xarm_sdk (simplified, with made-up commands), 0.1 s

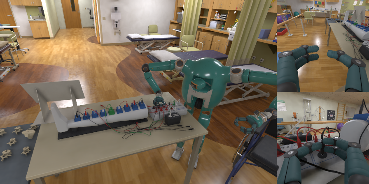R 331 -291 91, 91 41 5, 41 -91 6, 2, tips 0 -11 129, 12 8 130, -12 9 130. L 524 310 253, 69 -67 -28, -70 -72 -1, 19, tips 0 19 130, 12 -17 130, -12 -17 130. Base. Camera 1488 156 912, -76 -44 -49, -51 86 2
right.set_servo_cartesian([330.9, -291.0, 91.1, 52.6, -85.7, 151.5])
right.set_gripper_position(13)
right.move_thumb(0.0, -10.8, 129.2)
right.move_index(11.5, 7.9, 130.2)
right.move_middle(-11.5, 8.5, 130.5)
left.set_servo_cartesian([524.2, 309.6, 253.0, -177.5, -73.8, -46.6])
left.set_gripper_position(126)
left.move_thumb(0.0, 18.7, 129.6)
left.move_index(11.5, -17.3, 130.5)
left.move_middle(-11.5, -17.0, 130.5)
base.move(0.0, 0.0, 0.0)

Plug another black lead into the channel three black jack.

right.set_servo_cartesian([330.9, -291.0, 88.7, 51.5, -85.6, 152.5])
right.set_gripper_position(0)
right.move_thumb(0.0, 5.9, 116.8)
right.move_index(11.5, -5.9, 121.5)
right.move_middle(-11.5, -6.9, 121.3)
left.set_servo_cartesian([524.2, 309.9, 252.8, -177.5, -73.8, -46.6])
left.set_gripper_position(125)
left.move_thumb(0.0, 18.6, 129.7)
left.move_index(11.5, -17.7, 130.5)
left.move_middle(-11.5, -17.4, 130.6)
base.move(-0.2, 0.1, 0.0)
